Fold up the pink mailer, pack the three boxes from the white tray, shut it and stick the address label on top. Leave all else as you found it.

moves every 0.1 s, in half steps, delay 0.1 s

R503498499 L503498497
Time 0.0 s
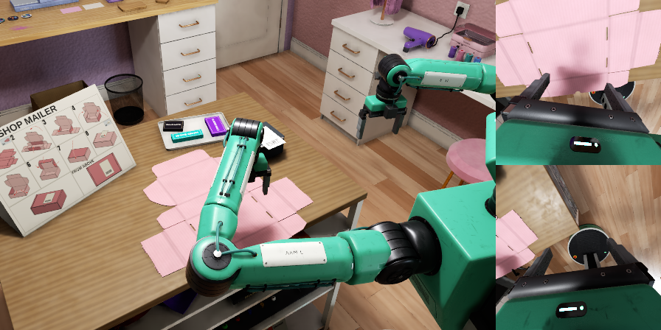C539 R605699529500600499597500526110e697656536 L504720480500600500596500526110e490683390

B500500504
B500500515
L501498498 B500500530
B500500545
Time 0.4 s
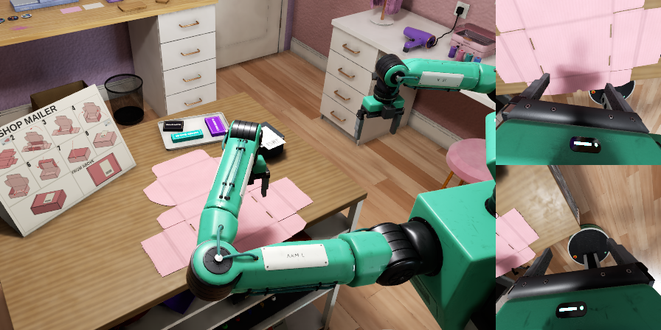C539 R602699527500600499596500529110e695656537 L503720476500600500596500529110e490683387

B500500556
B500500565
B500500571
B500500574
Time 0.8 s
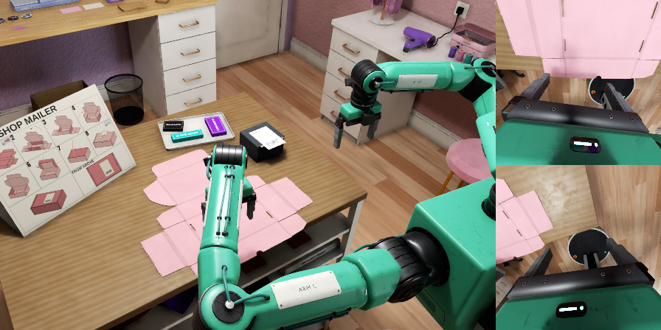C539 R582699517500600499589500545110e674656542 L493720449500600500589499545110e496683362

B500500572
B500500568
B500500560
B500500550
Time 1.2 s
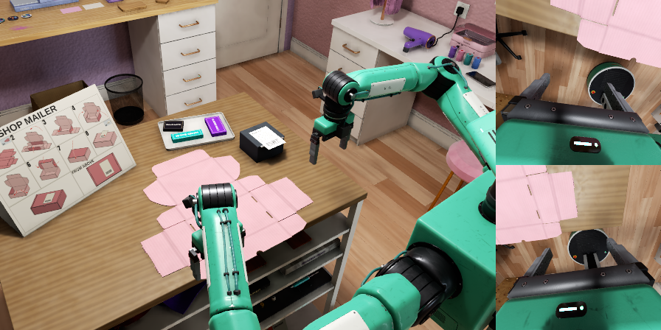C539 R562699500500600499578500563110e646656544 L489720416500600501578499563110e510682330

B500500536
B500500521
hold
hold
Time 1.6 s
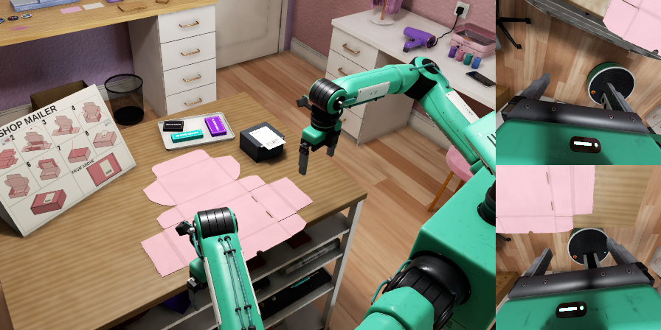C539 R554699491500600500572500570110e631656543 L489720401500600501572499570110e520682315

hold
hold
hold
hold
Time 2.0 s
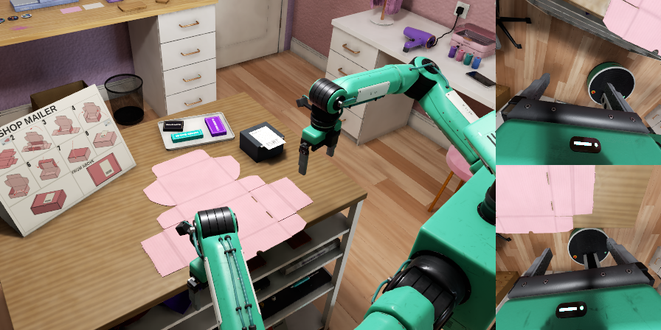C539 R554699492500600499572500569110e631656543 L489720401500600501572499570110e520682315

L503498499
L499500497500498500500
L495502496503496499500e501506498
L491504494503494497500e499514497
L490504494505492498500e498518499
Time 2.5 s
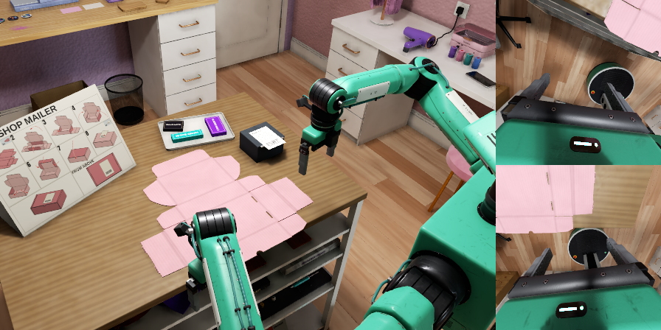C539 R554699492500600499572500569110e631656543 L489720401501600501571499571110e520683315

L488508493505490498500e501516498
L486510492505490498500
L483512493504490495500
L482514497506490496500
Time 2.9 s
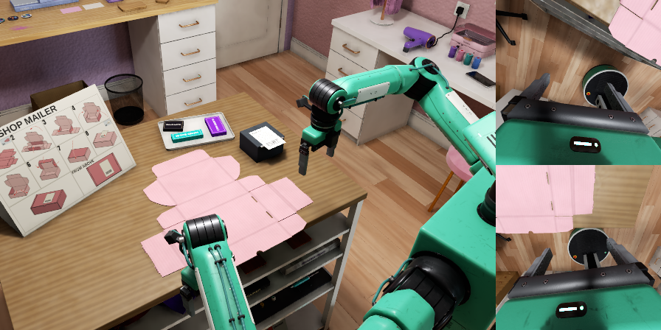C539 R554699492500600499572500569110e631657543 L485722399503600505566494575110e520689314

L482518502506490496500
L481518505507490494500e489544511
L479522509505490493500e483548517
L481522516505490493500e480544522
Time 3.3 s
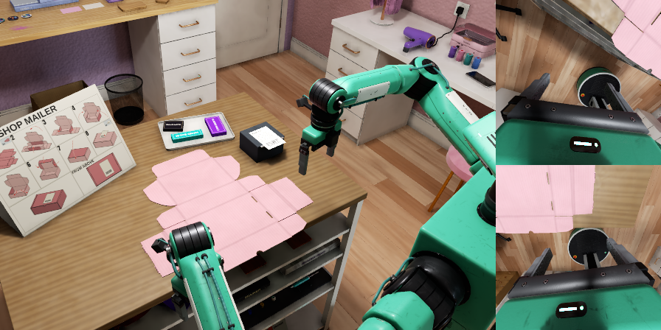C539 R554699492500600499572500569110e631656543 L480726400507599510560488579110e519696315

L482518525504492495500e478544528
L481516531504494495500e475542535
L481514538502494494500e470534544
L482512540501496496500e472528545
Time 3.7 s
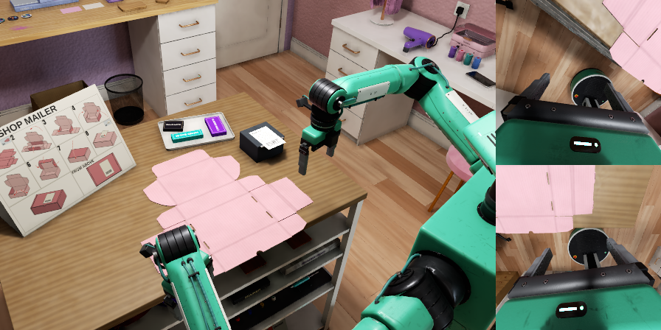C539 R554699492500600499572500569110e631656543 L475731405511598514554483582110e515704321

L482506545501498498500e469522550
L484504547499498497500e468510554
L485498550498498499500e471508553
L487492551497500501500e469500557
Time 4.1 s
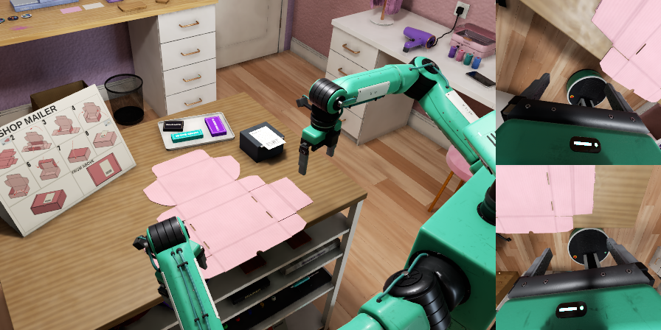C539 R554699492500600499572500569110e631656543 L471733414514598514551481584110e508708330

L487490549497500503500e472494554
L486484546496500505500e476492551
L487480544493500506500e478486550
L490480541493500506500e479480548
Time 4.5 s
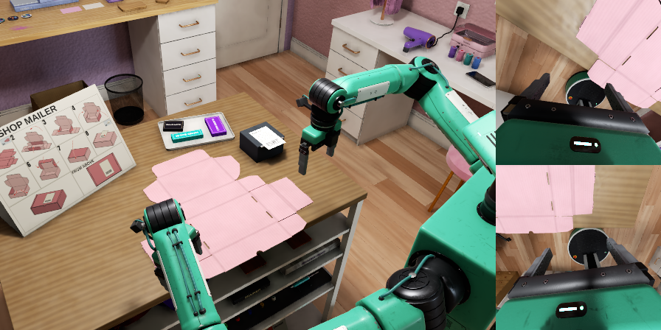C539 R554698492500600499572500569110e631656543 L467731425512599511552484584110e503707341

L492478538495498507500e481476542
L492476531495498507500e485478539
L492476527495500507500e488482536
L495480524496500505500e490482531
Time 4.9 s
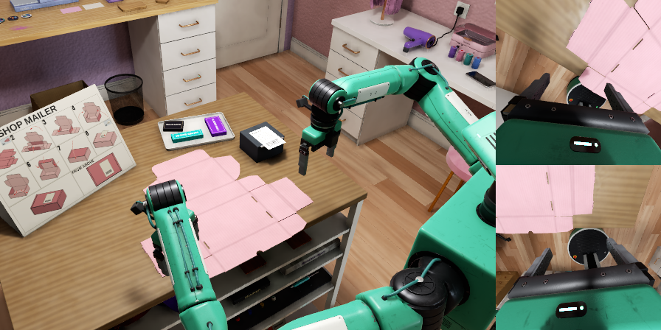C539 R554699492500600499572500569110e631656543 L465727433508599506551491585110e499702350

L495482517496500505500e492486525
L497484514496500505500e494488521
L499488508e495486513
L501492503e499494508
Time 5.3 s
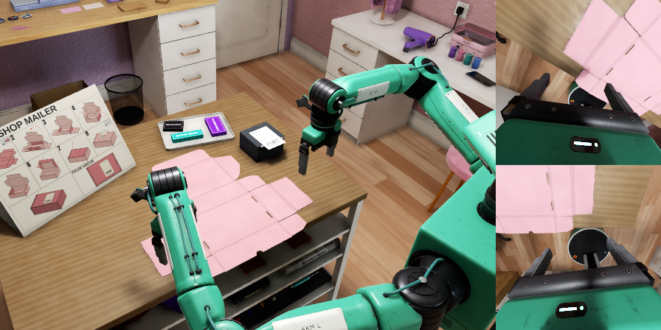C539 R554699492500600499572500569110e631656543 L463724437505600503552495585110e497699355

hold
hold
hold
hold
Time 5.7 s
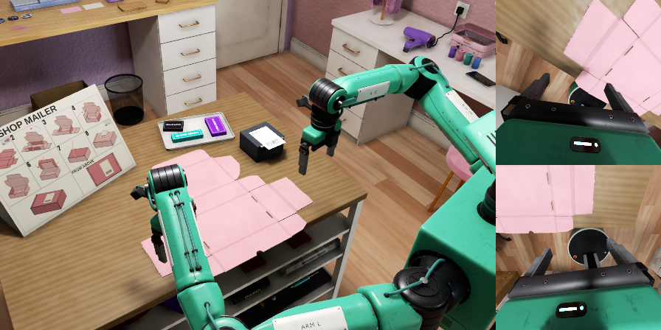C539 R554699492500600499572500569110e631656543 L463723438504600503552496585110e497698356

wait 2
L504496500
L506494500
hold
L504496500
hold
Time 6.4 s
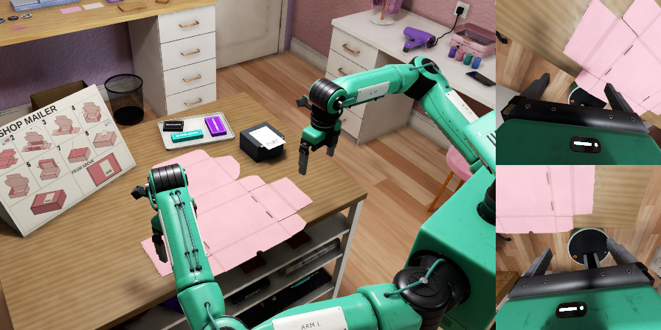C539 R554699492500600499572500569110e631656543 L463723438504600503552495585110e497698356

hold
R502544501500504500461 L477504536500494500469
R499590502500510500460 L450510573500488500460
R497614507500512500460 L437516594501486498460
R498610506501512503460 L438516592501484498460
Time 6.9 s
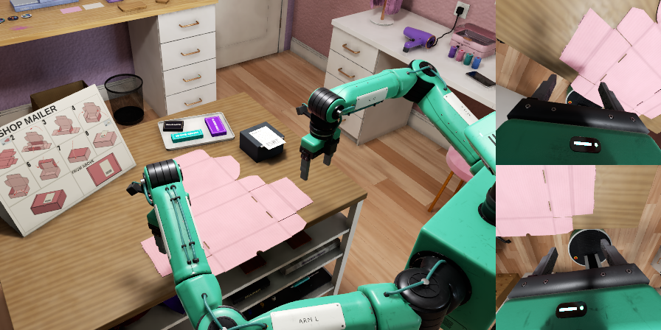C539 R554708492500600500574500567076e630661544 L458724445504600503548495588074e495698364

R500608500501512503460e489548511 L440516588502484501460e497490613
R503608499501512503463e488548508 L441520584502486501465
R502608501500512500500e488554508 L444536581502486501500
R502600501500512500500e487552506 L453556572502486501500
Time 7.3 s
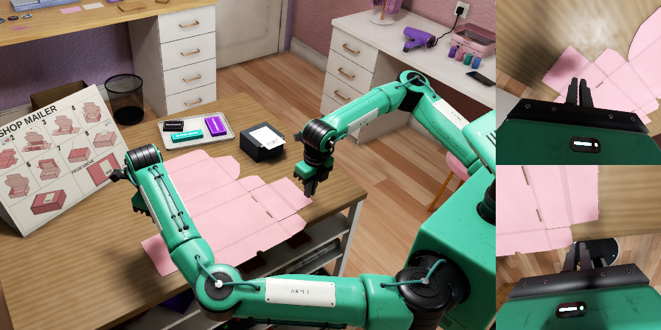C539 R553732492500600500580500560000e628671547 L444728463506600504538494592000e494696388

R502562501 L468578548502486501500
R503522499 L487590521502486501500
R501510496 L499572502
R503518497 L503542499
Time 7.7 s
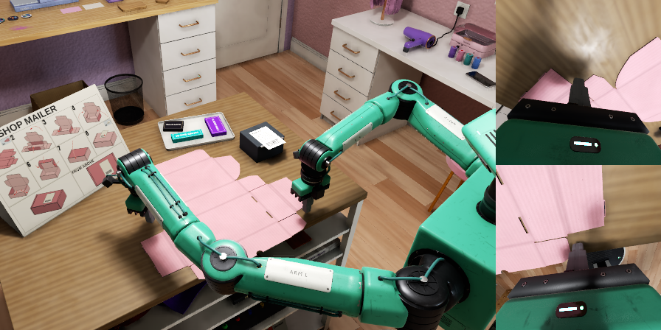C539 R553747493500600500583500556000e626678548 L437744474507600506528493596000e496701402

R502524501 L502526501
R503522503 L504522501
R502514501 L504516500
hold
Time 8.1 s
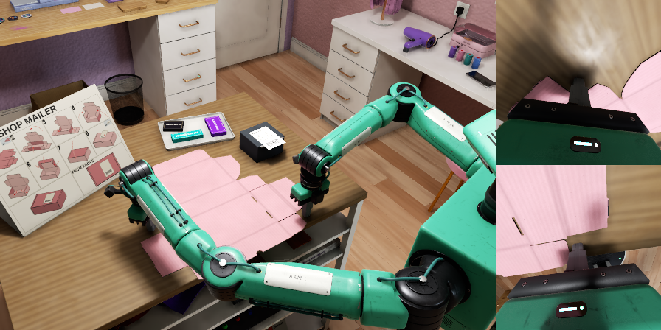C539 R553751492500600500583500556000e626681548 L437750474505600506527492596000e496704402

hold
R486504503 L519510497
R472504506 L532504491
R475502514503502503500 L533502476
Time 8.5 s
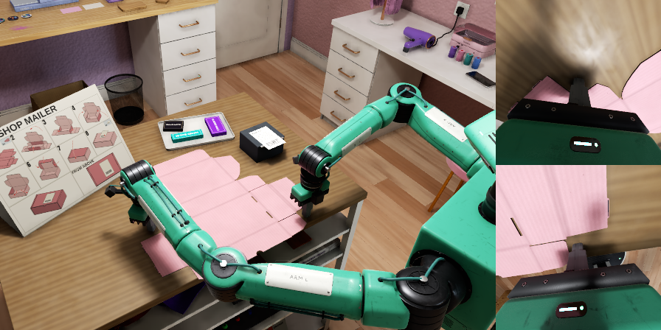C539 R553751493500600500583500556000e625681548 L437750474504600506527493596000e496705401

R490502524506502507500 L529502460498500495500
R497502540509502510500 L529502436e493506431
R497502552511500511500 L535502421
R489500560513500511500 L543502414497498497500
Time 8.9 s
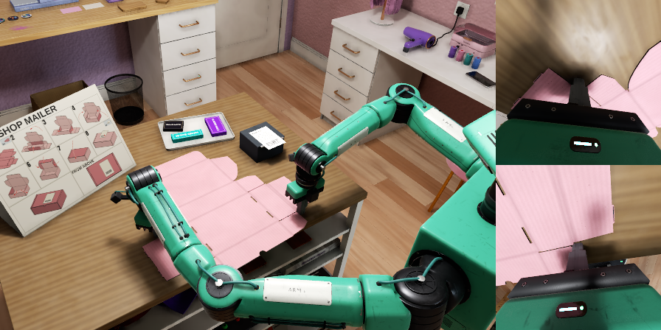C539 R549751496497600503583501556000e626681548 L443750467506600506528493596000e495706388

R482500562513500511500 L548502416
R474500561513500511500 L554502422497500497500
R468500558513500511500 L560502425495500496500
R463500556513500511500e497496497 L565500429e516494420
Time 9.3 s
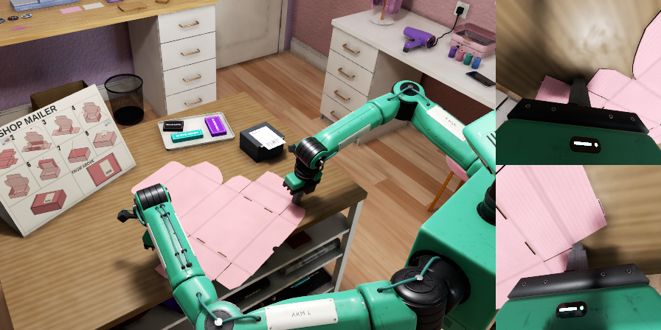C539 R546751508489599511583503556000e629680550 L452750450506600506527493596000e496708367

R461500549511500511500 L569500435e517488423
R461500545511500511500 L574500439497502497500
R458500541513500511500 L574500443497502497500
R455500538513500511500 L575502452497500497500
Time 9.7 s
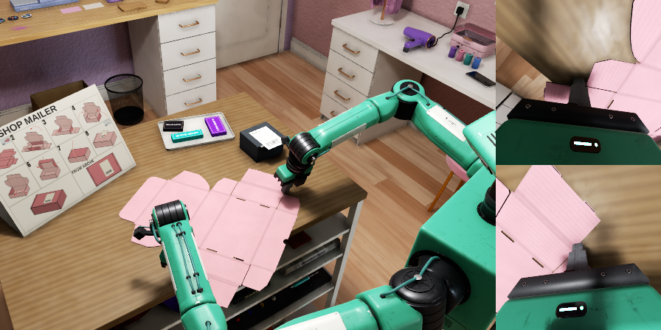C539 R537751519482597518582505556000e629679550 L466750436507600504527495596000e500706349

R455500534511502511500 L578508455
R455500532511502511500 L584518462498500495500
R456500530513500511500 L587526470
R457500526511500511500 L585518480499500497500
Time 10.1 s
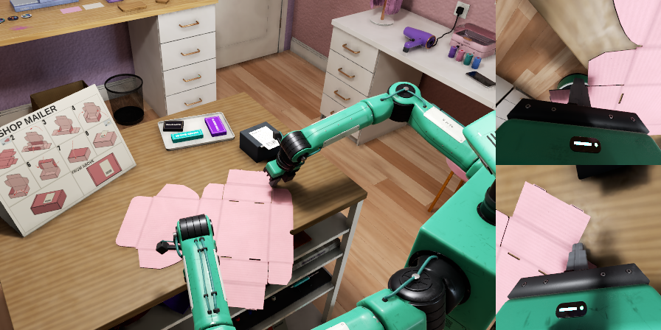C539 R527750526475593527582506556000e625680547 L482752426509600502527495596000e505705336

R460502525511500511500 L587506487499500497500
R463502522511500511500 L588498494
R467502519509500510500 L591498499497500497500
R474502518509500510500 L590498507
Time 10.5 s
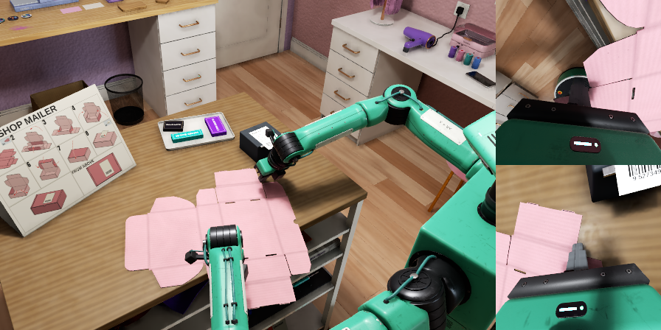C539 R518750532468588534582508557000e621681545 L501755423510599502527496596000e508704330

R478502517509500510500 L588498515
R490502520508500507500 L587498524
R498502523506500507500 L588498528e480510546
R512502529505500504500 L584498533
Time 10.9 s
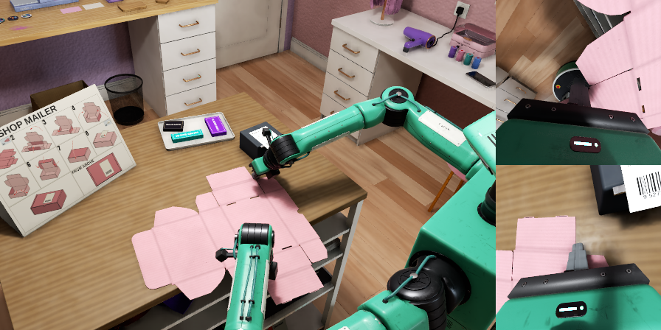C539 R514750535462584539581509558000e620681543 L519755426511599500527497596000e507705333

R526502532503500503500 L579498535
R531502530 L565498532499502497500
R532498528 L546494525
R524494522 L523474507500500500500
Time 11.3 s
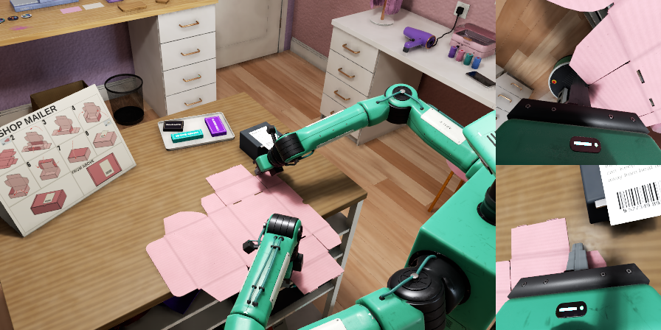C539 R517750541460582541580511558000e625681547 L535755433512599500528497596000e502709345

R513482516 L507450492
R506444507 L500422489
R504408501 L501404496
R503394499 L502396501
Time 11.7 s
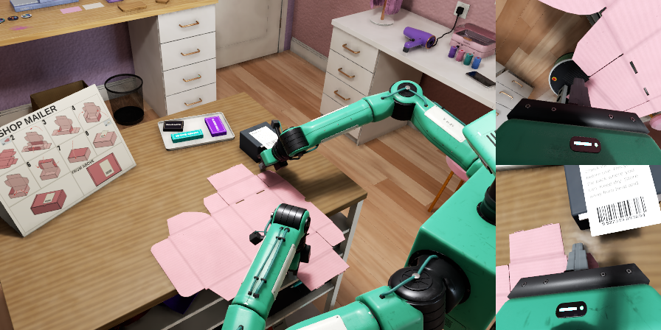C539 R520745545460582541581510558000e628678549 L538745433512599500527497596000e500706347

R503394499 L502394501e489462523
R503392499 L502394501
R503398499 L502402501
R503436499 L502438501
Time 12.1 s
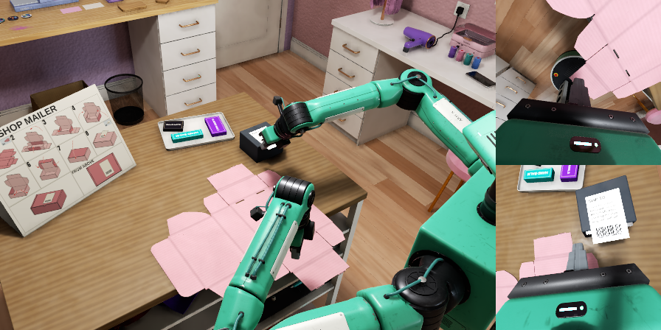C539 R520723545460582541581510558000e631668548 L538723433512599500528497596000e498698352

hold
R502498501 L502498501
hold
hold
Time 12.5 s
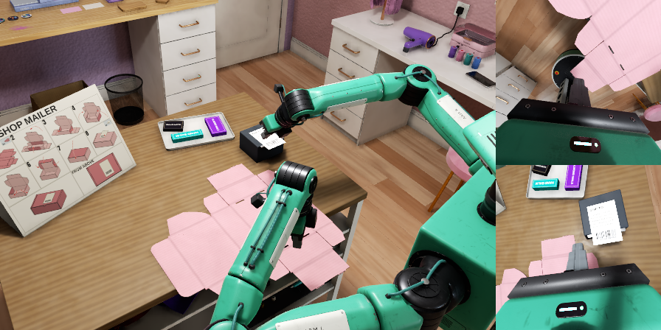C539 R520715545460582541581510558000e631664547 L538715433512599500528497596000e498696354

hold
R504498500
R504498500
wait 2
B500498502
B500491508
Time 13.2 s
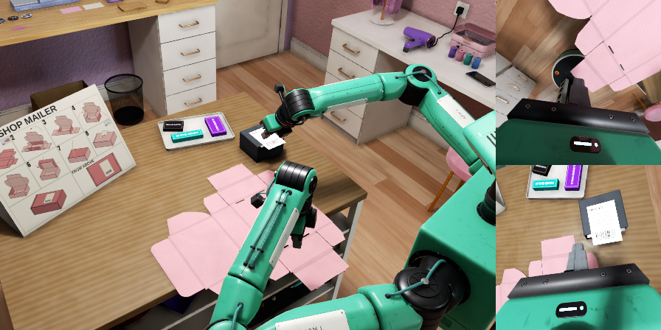C539 R520715544460582541581510558000e632664547 L538715433512599500528497596000e498696354

L504500501 B501482517
B501472525
B502463533
B503455541
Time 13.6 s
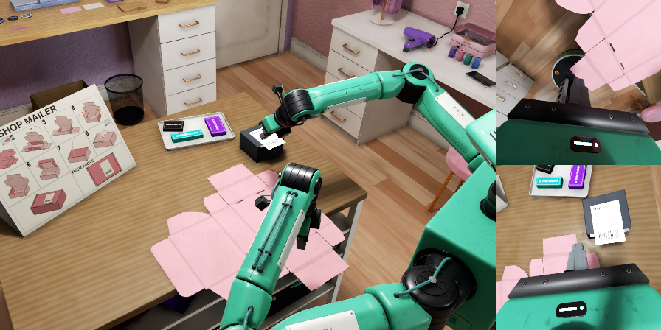C539 R519715543458582539578510562000e631664551 L542716433512599500523497597000e505696353

B504448547
B504442552
B504437557
B505433561
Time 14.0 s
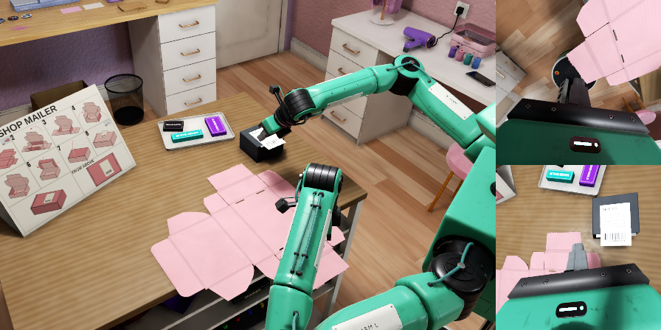C539 R516715541453582533569510572000e626664563 L554715434512599502510497599000e528696350

B506431563
L502498501 B506430563
B506431562
B505433561
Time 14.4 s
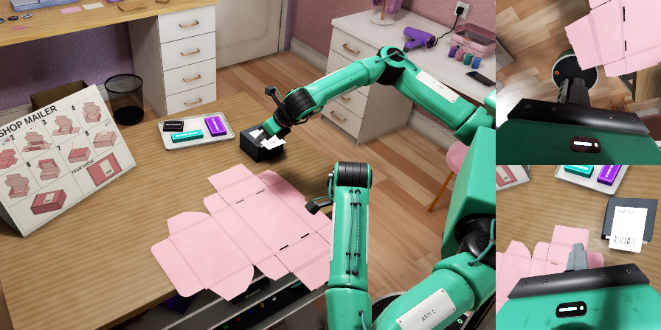C539 R513715537448582524555510583000e617664579 L570715439511599504491497600000e561696351

B505436558
B504441553
B504447548
R502498501 B503454542
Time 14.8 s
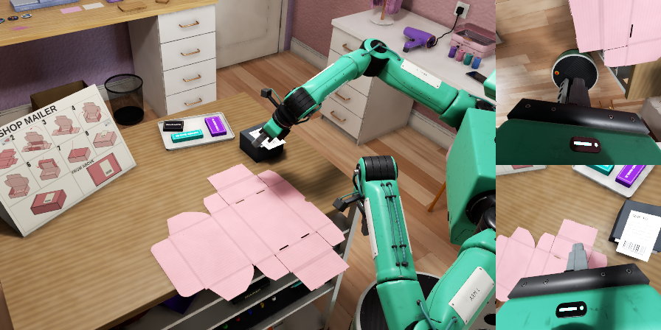C539 R512715532445582515539510591000e606664591 L584715446510599506474497597000e590696357

B502462535
B501471527
B501480518
B501490509
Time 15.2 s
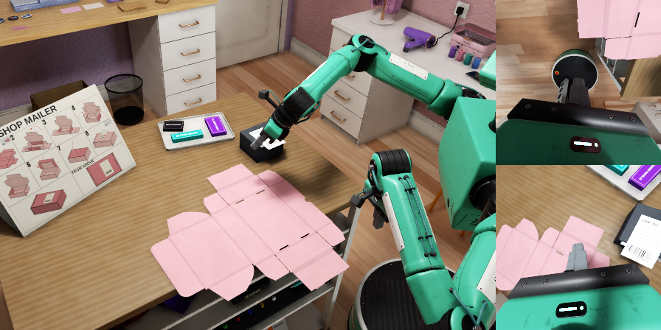C539 R511715529444582508529510595000e598664598 L593715451510599507464497593000e608696364

B501495505
B502490509
B505480519
B508469529
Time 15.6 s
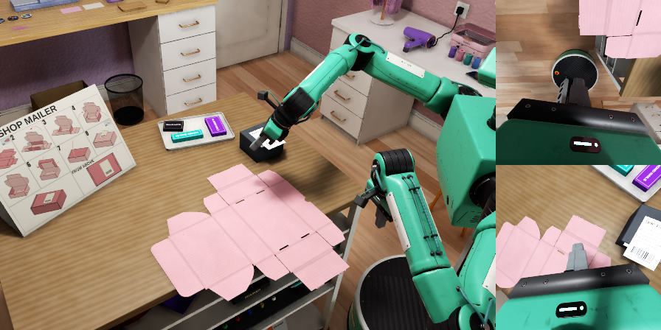C539 R510715528443582507527510596000e596664600 L594716452509599508462497592000e612696366

B511460537
B513452545
B516446552
B518441557
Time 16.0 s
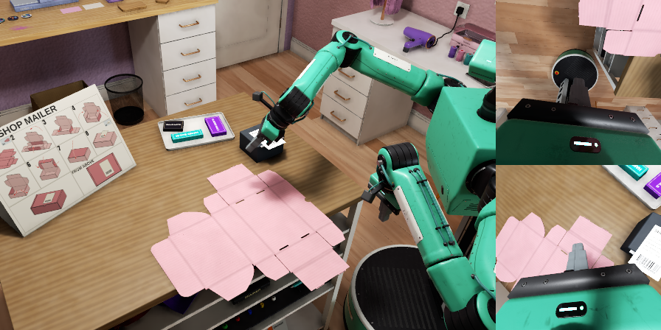C539 R506715525443582501516510598000e584664606 L598715459509599508452497588000e624696374

B519437560
B519435562
B519435563
B519436562
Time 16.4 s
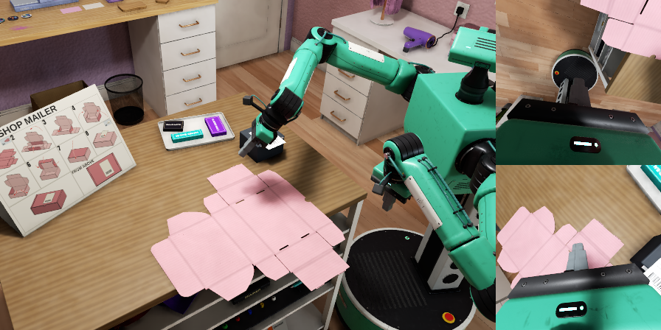C539 R501715519444582491499510599000e563664611 L602715469507599510437497578000e643696391

B519438560
B517442556
B515447550
B513454543
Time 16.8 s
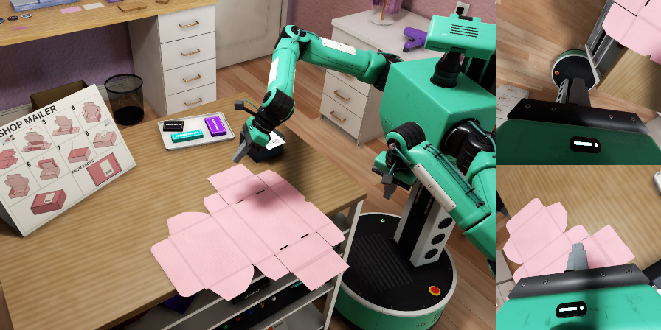C539 R496715511446582481481510598000e541664613 L605715480505599511424497565000e660696411

B510463536
B507473527
B505482517
B502492507
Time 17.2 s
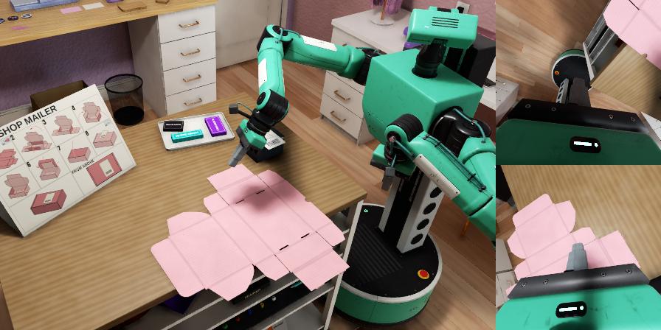C539 R494715506449582475470510595000e528664612 L606715488504599511418497557000e668696424

hold
hold
hold
hold
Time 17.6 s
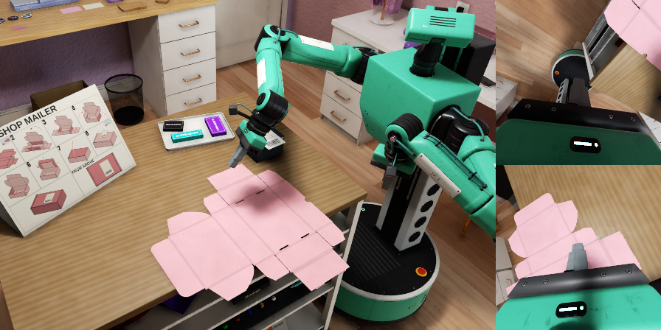C539 R494715505449582475469510595000e526664612 L606715488504599511417497556000e669696426

hold
R540516496500492506514 L473502470504494500500
R580534488500486511540 L448508436509488499500
R596542484501482513535 L436512421513480499500
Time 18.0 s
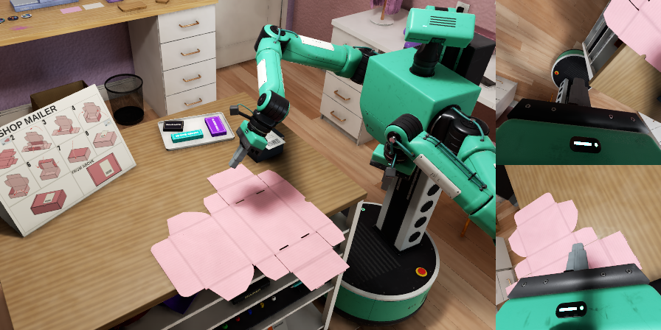C539 R497716505448581473467510594008e526664613 L604715486504599512416496554000e669696426

R594542485501482513540 L434512422518474498500
R591544486500482511528 L433512424520470499500
R589546486500482511536 L433510424520468499500
R588552485499482513500 L434512422520468499500
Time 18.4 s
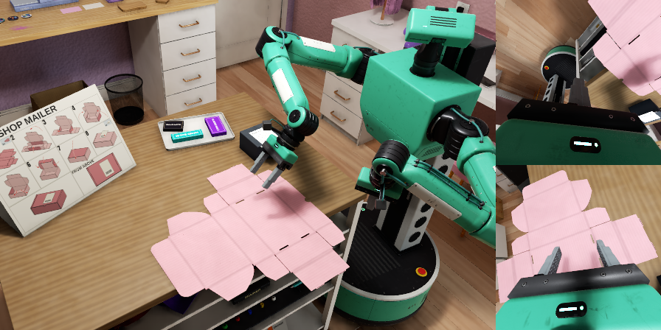C539 R517725501445576467454506589071e527664609 L590718469502597526408492538000e670700426

R577560485499484513500 L432512422520470499500
R547576484501488509500 L434514422518470498500
R517588485500490506500 L431514424518470498500e464504503
R500578494 L430516425520468499500
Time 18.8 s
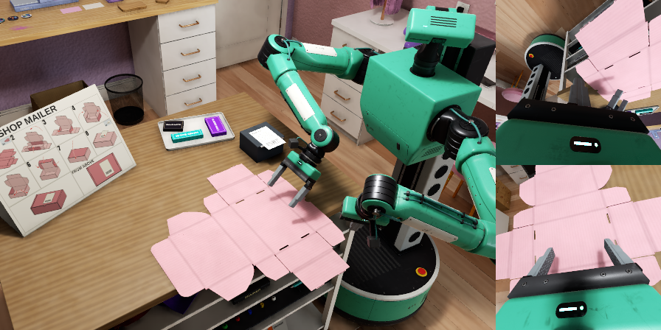C539 R533739498443572460444501583100e529669600 L576721452496592540402489515000e665703426

R500558500 L430516427520468499500
R501528503500500500500 L432520428520468499500
L430526427520468499500
L426536430520470499500
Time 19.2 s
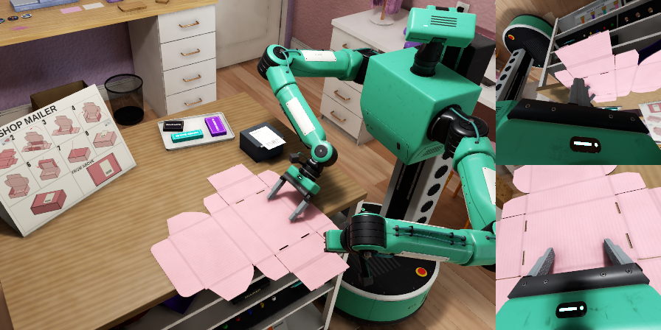C539 R533749496441569458442500582100e528675597 L562725436487585551401490491000e656704428

R497524503 L426542437520470499500
L430554449520468499500
R500524504 L434566461520468499500
L435576479518470498500
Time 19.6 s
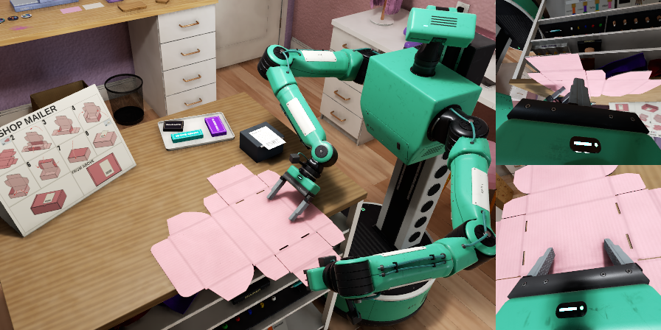C539 R533749496441569458442500581100e528675597 L547734422475576560405494468000e642708431

L437582497516472498500
L443574529511482500500e467532519
L454560553
L473532541
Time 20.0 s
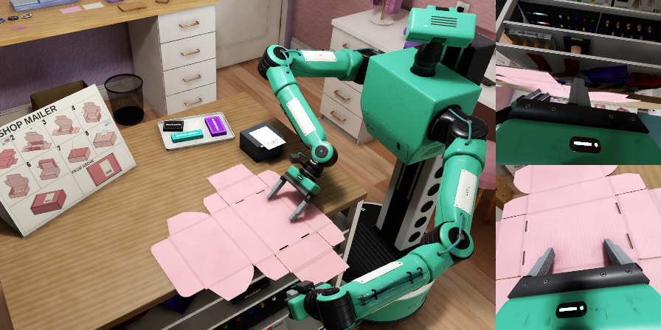C539 R533749496441569458442500581100e529675597 L534751421465569563413500451000e632715436

L489510517
hold
hold
hold
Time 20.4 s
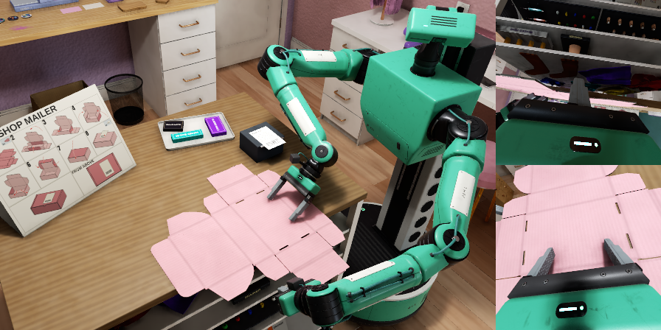C539 R533749496441569458442500581100e529675597 L531755426464569563413500451000e632718437

hold
L500500500
L498500499
L498498499
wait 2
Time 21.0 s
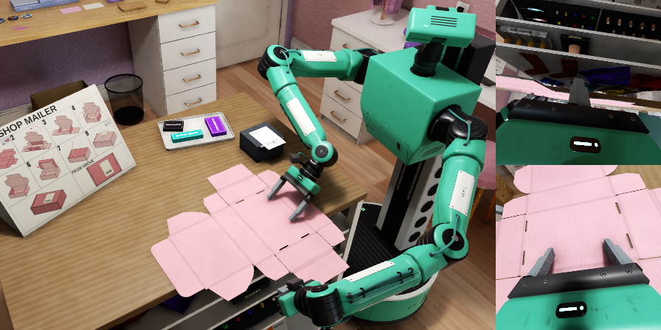C539 R533749496441569458442500581100e529675597 L531755426464569563413500451000e631718437

hold
R500526504 L479500532512500507500
R499528504 L456502562526500515500
L448506572532500517500
L453500565532500517500
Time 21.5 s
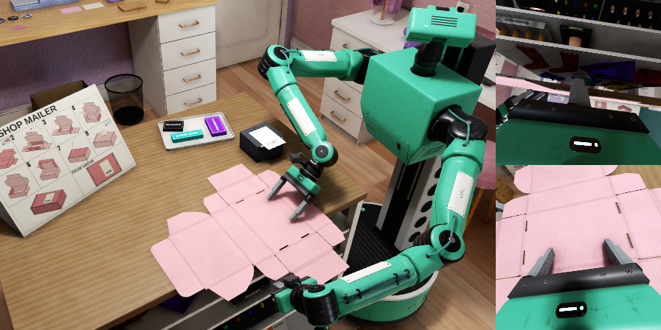C539 R533749496441569458442500581100e529675597 L526755432461561569413500451000e629721439

L454496562530500516500
L454490562526502515500
L456470541515500510500
L462452520505496504500
